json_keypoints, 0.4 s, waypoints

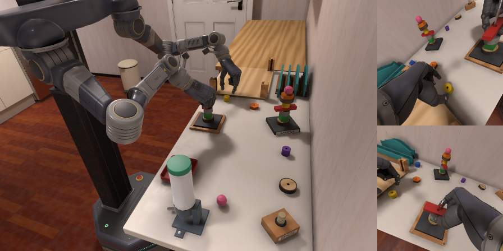R 451 102 98, 1 37 -93, 100 -2 0, 9, tips 16 29 124, 15 60 126, 7 45 63, -10 42 56, -22 42 51. L 485 311 60, -8 -17 -98, -91 43 0, 29, tips 15 -16 124, 15 -77 125, 6 -44 74, -10 -41 66, -22 -39 59. Base. Camera 719 -700 609, -33 74 -59, 93 36 -8
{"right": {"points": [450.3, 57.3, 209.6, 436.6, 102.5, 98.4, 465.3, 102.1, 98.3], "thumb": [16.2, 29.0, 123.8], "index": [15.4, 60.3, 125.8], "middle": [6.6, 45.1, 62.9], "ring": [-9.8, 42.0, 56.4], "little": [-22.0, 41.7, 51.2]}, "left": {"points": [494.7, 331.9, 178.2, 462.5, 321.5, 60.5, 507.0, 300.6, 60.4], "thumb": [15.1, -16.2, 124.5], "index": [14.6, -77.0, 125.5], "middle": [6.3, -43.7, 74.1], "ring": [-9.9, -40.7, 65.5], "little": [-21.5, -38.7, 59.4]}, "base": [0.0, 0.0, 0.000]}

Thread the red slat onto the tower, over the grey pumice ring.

{"right": {"points": [449.7, 56.7, 201.1, 440.3, 101.8, 89.8, 460.3, 101.5, 89.8], "thumb": [16.1, 43.0, 119.6], "index": [17.7, 45.5, 120.8], "middle": [6.6, 44.5, 63.5], "ring": [-9.9, 41.8, 56.4], "little": [-21.5, 41.3, 51.5]}, "left": {"points": [494.9, 331.8, 178.0, 462.7, 321.4, 60.3, 507.1, 300.5, 60.2], "thumb": [15.2, -15.8, 124.5], "index": [14.3, -77.2, 125.5], "middle": [6.3, -43.8, 73.4], "ring": [-10.0, -40.7, 65.7], "little": [-21.1, -39.1, 58.5]}}
